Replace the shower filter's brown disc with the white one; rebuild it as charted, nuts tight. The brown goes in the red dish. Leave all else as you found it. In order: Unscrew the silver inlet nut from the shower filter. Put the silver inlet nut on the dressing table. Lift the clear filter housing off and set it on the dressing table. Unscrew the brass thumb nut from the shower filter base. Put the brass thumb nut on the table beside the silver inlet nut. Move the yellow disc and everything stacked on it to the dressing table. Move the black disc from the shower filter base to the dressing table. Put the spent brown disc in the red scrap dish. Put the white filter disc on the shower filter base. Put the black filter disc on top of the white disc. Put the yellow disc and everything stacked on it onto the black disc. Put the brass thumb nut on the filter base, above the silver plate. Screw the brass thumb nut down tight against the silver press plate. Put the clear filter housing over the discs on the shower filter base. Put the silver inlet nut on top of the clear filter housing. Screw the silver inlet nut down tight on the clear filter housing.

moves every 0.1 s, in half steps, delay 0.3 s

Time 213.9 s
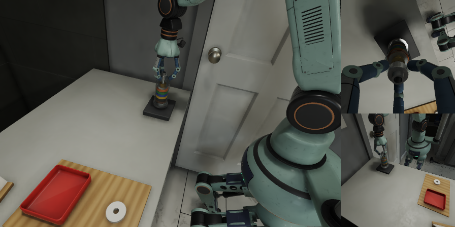C538 R504586422500600500523500403036t500474646i522514647m479514647e562480374

R500500500498604500500i501500500m499500500
R500500500500606500500
R500500500500604500500
R500500500498604500500
R500500500498604500500
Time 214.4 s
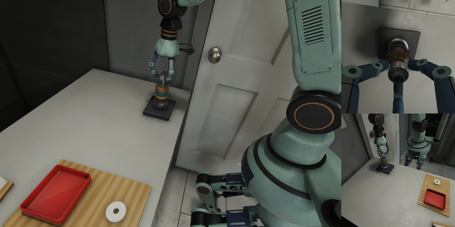C538 R504586422500600500433500426038t500473646i523514647m477514647e562480374

R500500500500604500500
R500500500500604500500
R500500500498604500500
R500500500498604500500
R500500500500604500500
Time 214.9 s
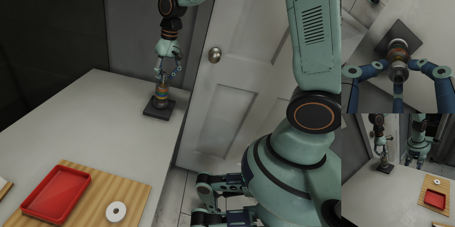C538 R504586422500600500401500514039t500473646i523514647m476514647e562480374

R500500500500606500500
R500500500500606500500
R500500500498604500500
R500500500498604500500
R500500500500604500500
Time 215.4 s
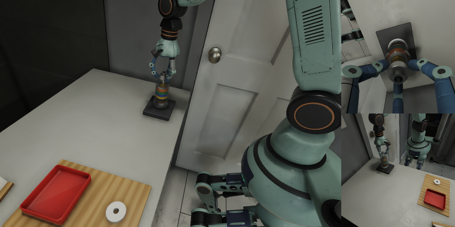C538 R504586422499600500456500590039t500473646i523514647m476514647e562480374

R500500500500604500500
R500500500500604500500
R500500500498606500500
R500500500498604500500
R500498500500604500500
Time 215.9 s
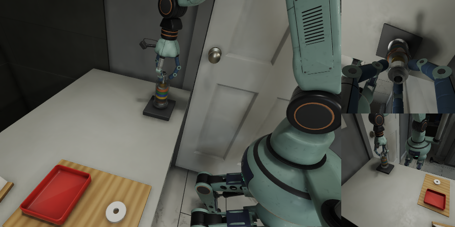C538 R504586422499600500550500587039t500473646i523514647m476514647e562480374

R500500500500604498500
R500500500500604500500
R500500500500606500500
R500500500498598500500
R500500500498562500500
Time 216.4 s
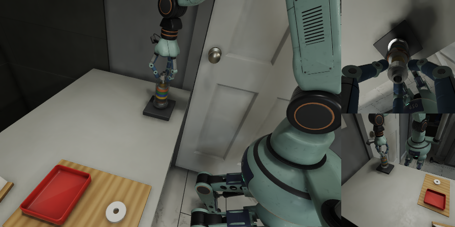C538 R504586422500600500600500508039t500473646i523514647m476514647e562480374

R500500500
hold
hold
Rt500505500i496497500m505497500
R500500500500496500500
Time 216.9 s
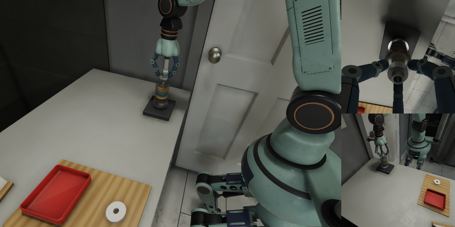C538 R504586422500600499588500453039t500473646i523514647m476514647e562480374

R500500500500492500500t500505500i496497500m505497500
R500500500500490500500t500505500i495497500
R500500500500480500500t500499500i495497500m501500499
R500500500502466500500t500503499i495497498m506497498
R500500500502448500500t500508496i490493494m512493494
R500500500500430500500t500511496i490492494m513492494
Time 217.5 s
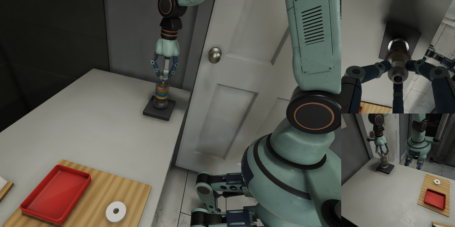C538 R504586422500600499590500457030t500477647i520512647m479512647e562480374

R498500500500412500500t500510496
R498498500500398500500i491491495
R500498500500390500500t500510496i490490494
R500500500500388500500t500511495i488489493m513492493
R500500498500388502500t500513495i487488492m515491493
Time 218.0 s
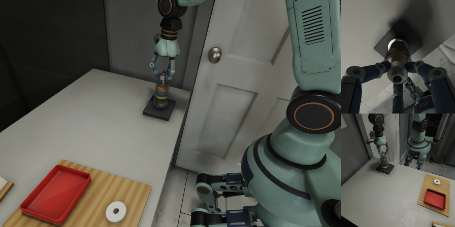C538 R504586422500600500599500511027t500478646i517512647m481511646e562480374

R500498498500390502500t500513494i486488491m515490492
R500498500502390500500
R500498498502390500500
R500498498500388500500
R500498498500388500500
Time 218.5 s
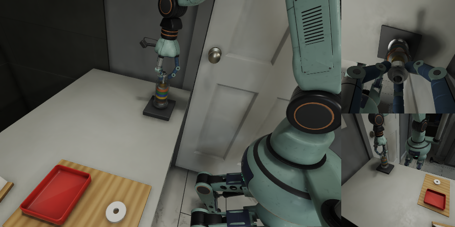C538 R504586422500600499542501591026t500478646i518512647m482511646e562480374

R500498498500388500500
R500498498500390500500i487487491
R500498498500388500500
R500498498500388500500
R500498498500388500500
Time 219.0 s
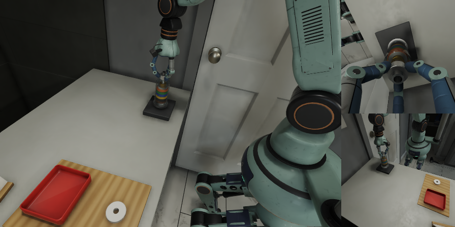C538 R504586422500600500443500582026t500479646i517512646m482511646e562480374

R502498498500390502500
R502498498500390502500
R502498500502386500500
R502498500502388500500i487486492m514489493
R502498500500390500500
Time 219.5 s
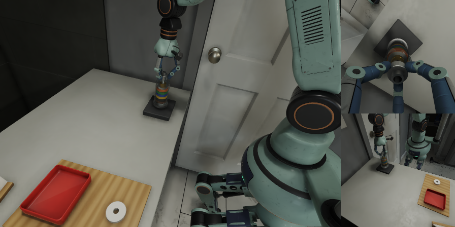C538 R503586422500600500400500494026t500478646i517511646m482511646e562480374

R502498500500390500500
R500498500500388500500
R500498500502388500500
R500498500502388500500
R500498502500388500500
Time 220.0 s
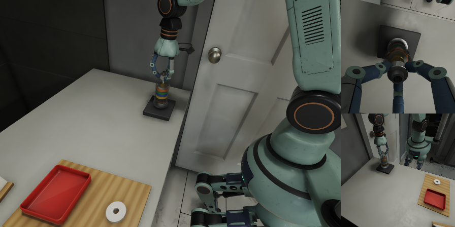C538 R504586421500600500455500411026t500478646i518511646m482511646e562480374

R500498502500396500500
R500498502500436502500
R500500502500476500500
hold
hold
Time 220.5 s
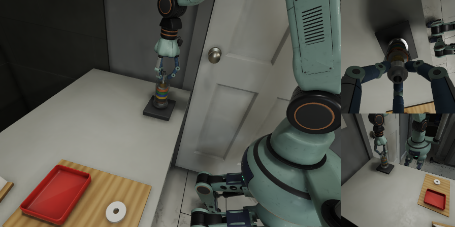C538 R504586421500600500553500415026t500478646i518511646m482511646e562480374

R500498502500504500500t500510496i490490494m510492495
R498498502500508500500t500504499i497496499m503497499
R498500502500516500500t500499500i501501500m499500500
R500500502500526500500t500497500i502501500m497501500
R500500500500548500500t500495500i503502500m496501500
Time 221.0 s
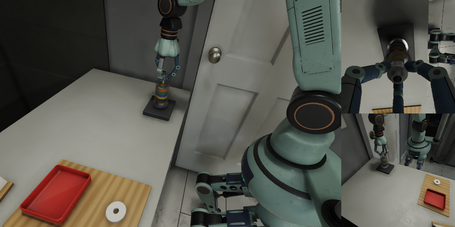C538 R504586421500600500561500421026t500478646i518511646m482511646e562480374

R500500500500568500500
R500500500500586500500t500499500i502501500
R500500500500598500500i502501500m498501500
R500500500500604500500t500500499
R500500500500606500500t500499500
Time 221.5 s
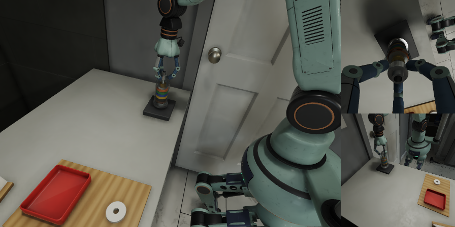C538 R504586422500600500530500405035t500473647i521513647m479513647e562480374

R500500500498604500500
R500500500498604500500
R500500500500604500500
R500500500500604500500
R500500500498604500500
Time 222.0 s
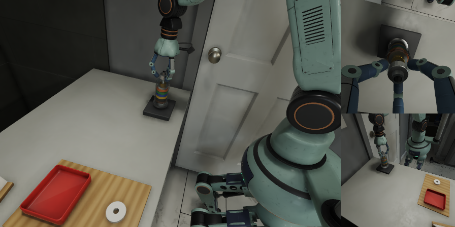C538 R504586422500600500440500420038t500472646i523514647m477514647e562480374

R500500500498604500500
R500500500498606500500
R500500500500604500500
R500500500500604500500
R500500500498604500500
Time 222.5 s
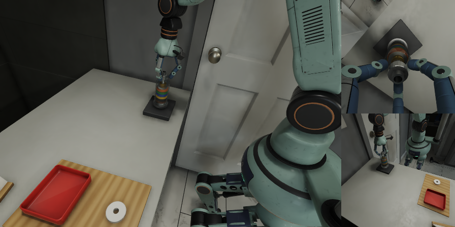C538 R504586422500600500400500505038t500472647i523514647m477514647e562480374

R500500500498606500500
R500500500500604500500
R500500498500604500500
R500500498498604500500
R500500500498604500500
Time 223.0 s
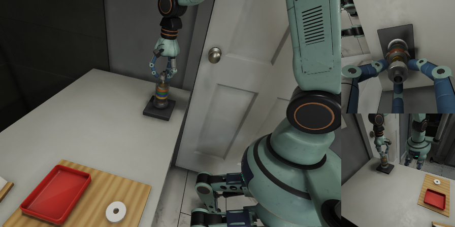C538 R504586422500600500448500585038t500472647i523514647m477514647e562480374

R500500502500604498500
R500500500500604498500
R500500500500604500500
R500500500500606500500
R500500500500604500500
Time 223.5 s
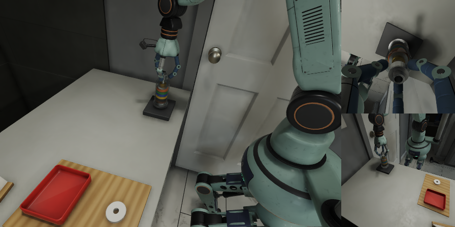C538 R504586422500600500541500591038t500472647i523514647m477514647e562480374

R500500500500604500500
R500500500500604500500
R500500500500606500500
R500500500498596500500
R500500500498560500500
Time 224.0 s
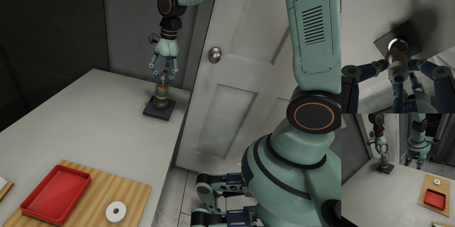C538 R504586422500600500599500517038t500472647i523514647m477514647e562480374

R500500500500522500500
hold
hold
R500500500500496500500t500505500i495497499m505497499
hold
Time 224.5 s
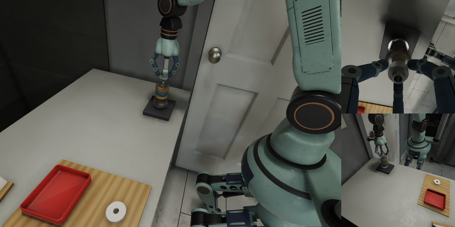C538 R504586422500600500588500452038t500472647i523514647m477514647e562480374

R500500500500494500500t500505500i495497500m505497500
R500500500500488500500t500505500i500499500m504497500
R500500500500478500500t500502499i497498499m502499499
R500500500500466500500t500506497i491494496m508496496
R502500500500448500500t500509496i487492494m512494494
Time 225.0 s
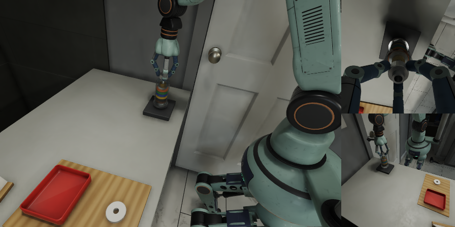C538 R504586422500600500589500455030t500476647i520512647m480511647e562480374

R502500500502432500500m512495495
R500500500502412500500t500508497m512496495
R500500500500396500500m512497495
R500500500500388500500i488492494m513497495
R500500500500388500500t500510496i487491493m515496494
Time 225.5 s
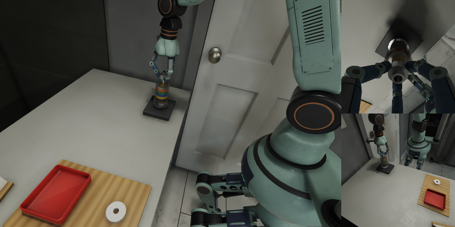C538 R504586421500600500600500493027t500478646i519511647m481509646e562480374

R500500500500390500500t500511495i485490491m516495492
R500500500500388502500i484489491m517494492
R500500500500388502500
R500498500500388500500m517495492
R498498500502388500500
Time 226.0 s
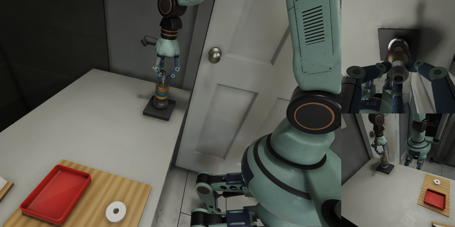C538 R504586421500600500560500580027t500479646i519512646m482510646e562480374

R498498500502388500500
R498498500500388500500
R498500500500390500500
R498498498500388500500
R498498498500388500500
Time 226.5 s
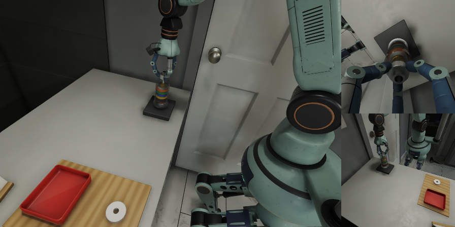C538 R504586422500600500461500592026t500479646i519512646m482510646e562480374

R498500498500388500500
R500498498500390502500m518496492
R501498496500390500500
R501500496500390500500
R501498496500388500500
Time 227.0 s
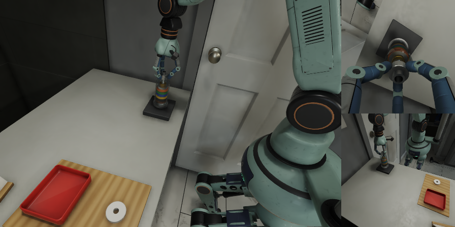C538 R504586422500600500401500513026t500479646i519512646m482510646e562480374

R501498496500388500500
R501500496500388500500
R503500496500388500500
R503498496502388500500
R503498496502388500500
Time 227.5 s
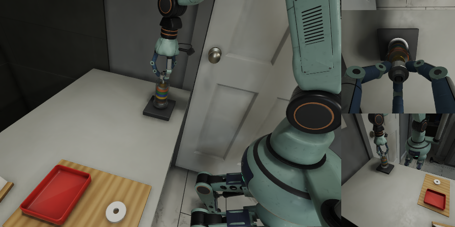C538 R503586422500600500438500421026t500479646i519511646m482510646e562480374

R502500498500390500500
R502500498500398500500m518497492
R504498499500434500500
hold
hold
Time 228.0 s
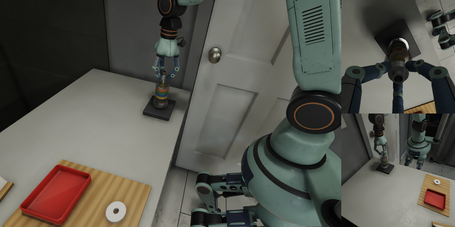C538 R503586422500600500537500407026t500479646i519511646m482510646e562480374

hold
R500500500500500500500
hold
hold
hold
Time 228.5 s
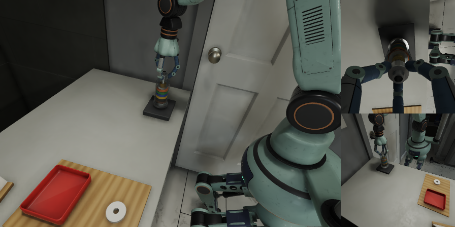C538 R503585421500600500562500422026t500479646i519511646m482510646e562480374

R504500501500502500500t500506498i489494495m511497496
R504500499500506500500t500501499i498499499m502500499
R504500499500516500500t500498500i502501500m499501500
R504500501500528500500t500497500i503502500m497502500
R504500501498548500500t500498500m497502500
R502500500498566500500
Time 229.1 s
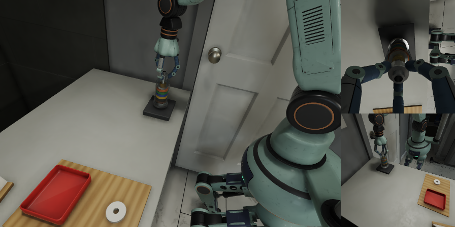C538 R503585421500600500561500421028t500478646i520511646m482511646e562480374

R500500500500584500500i501501500
R500500500500598500500i501501500m499501500
R500500500500604500500t500499500m498501500
R500500500498604500500
R498498500498604500500t500499500
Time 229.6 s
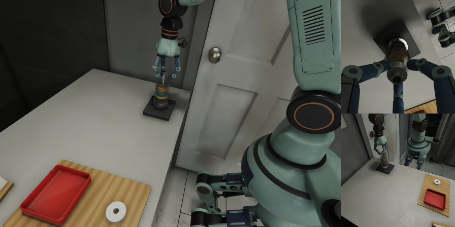C538 R504586421499600500514500401035t500475646i523513646m479513646e562480374

R498498500498604498500t500499500
R500500500500604498500
R500502500500606500500
R500500500500606500500
R500500500498606500500
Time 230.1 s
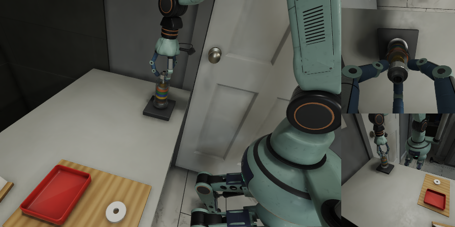C538 R504585421500600500427500432037t500474646i523513647m477514646e562480374

R500500500498604500500
R500500500500604500500
R500500500500604500500
R500500500500604500500
R500500500498604500500
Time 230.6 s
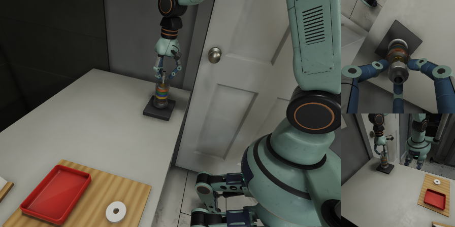C538 R504585421500600500403500523038t500473646i523513647m477514646e562480374

R500500500498604500500
R502500500500604500500
R500500500500604500500
R500500500500606500500
R500500500500606500500
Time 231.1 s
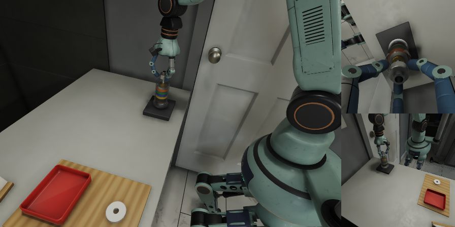C538 R504585421500600499465501594038t500473646i523513647m477514646e562480374

R500500500500604500500
R500500500498602500500
R500500500498604500500
R500500500500604500500
R500500500500606500500
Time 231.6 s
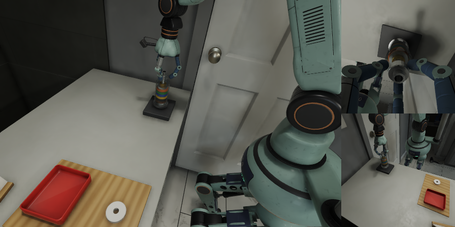C538 R504585421500600500558500582038t500473646i523513647m477514646e562480374

R500500500500604500500
R500500500500604498500
R500500500498596498500
R500500500498562500500
hold
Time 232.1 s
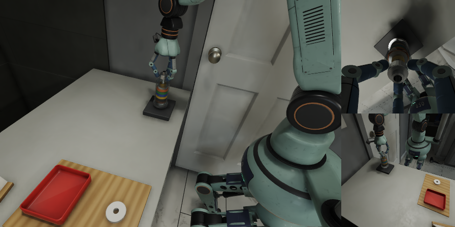C538 R504585421499600500600501498038t500473646i523513647m477514646e562480374

hold
hold
Rt500504500i496498500m503498500
R500500500502496500500
R500500500502492500500i496498500
R500500500500490500500t500499500i496498500m503498500
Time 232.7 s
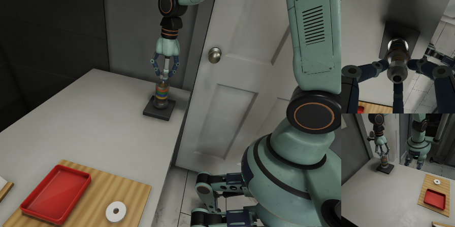C538 R504585421500600499589500453038t500473646i523513647m477514646e562480374

R500500500500480500500i499500500m503498500
R500500500500466500500m503498500
R500500498500448500500t500501500i498498499m501500500
R500500500500430500500t500506498i492495496m506497497
R500500500500412500500t500511496i486492493m512494494
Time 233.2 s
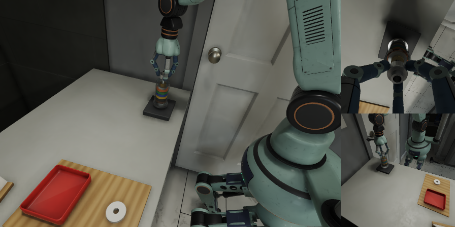C538 R504585422500600500593500462031t500475646i520512647m480511646e562480374

R500500500500398500500t500513495i483489491m516492492
R498498500500390500500
R498498500500390500500
R498498500500390502500t500510496
R500498500500388502500
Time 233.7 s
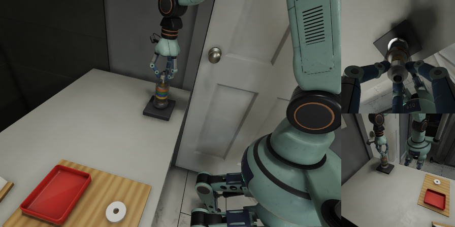C538 R504586421500600500595500531027t500477646i518512646m482510646e562480374

R500498498502388500500m516493492
R498498498502390500500
R498498498500390500500
R498498498500390500500
R500498498500388500500
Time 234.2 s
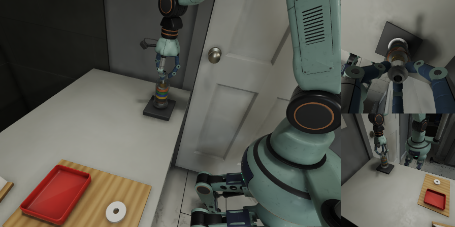C538 R504585422500600500522500598027t500478646i518512646m482510646e562480374

R501498496500390500500
R501498496500390500500
R501498496500390500500
R500498498500388500500
R500498498500388500500i485487491m517494492
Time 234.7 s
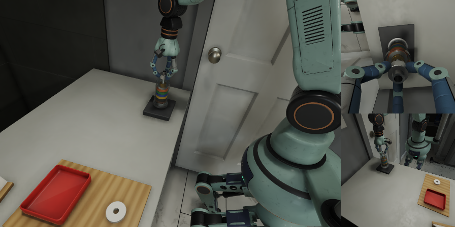C538 R504585422500600500427500568027t500478646i517512646m482510646e562480374

R503498496500390500500
R503498496500388500500
R502498498500388500500
R502498498500388500500
R502498498502388500500
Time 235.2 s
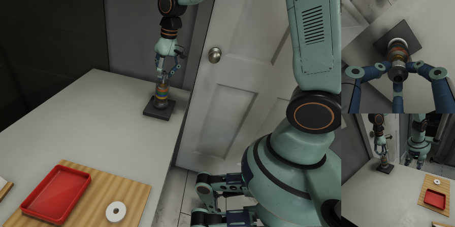C538 R503585422500600500404500473027t500478646i517512646m481510646e562480374

R502498498502388500500
R502498498500390500500
R502498500500388500500
R502498500500390500500
R502498500502396500500
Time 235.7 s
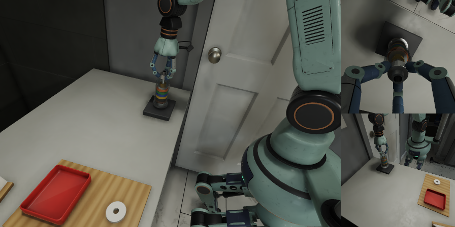C538 R503585421500600500474500403027t500478646i517512646m482510646e562480374

R502498502502434500500
R502498502500476500500
hold
hold
Rt500508497i488491494m513496494
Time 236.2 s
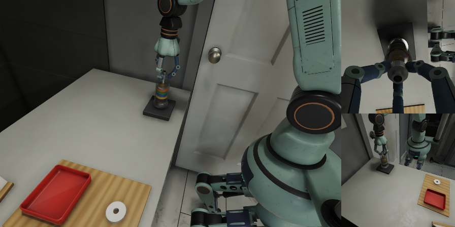C538 R504585421500600500560500420027t500478646i518512646m482510646e562480374

R500498502500506500500t500503499i496497498m505499498
R500498502500516500500t500499500i501500500m499500500
R502500502500528500500t500497500i503501500m497501500
R502500500500548500500t500497500i502501500m497501500
R500500500500568500500
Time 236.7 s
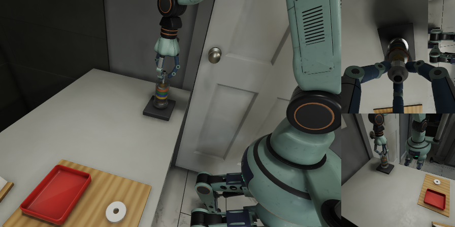C538 R504585421500600500559500419028t500477646i518512646m481511646e562480374

R500500500500588500500t500499500
R500500500500602500500i502501500m499501500
R500500500500610500500i502501500m499501500
R500500500498612500500t500499500i502501500m499501500
R500500500498612500500i502500500m499501500
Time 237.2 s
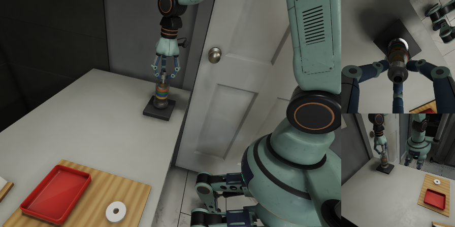C538 R504585422500600500503500400034t500474646i521513646m478512646e562480374

R500500500500610500500
R500500500500608500500
R500500500498610500500
R500500500498610500500
R500500500500612500500
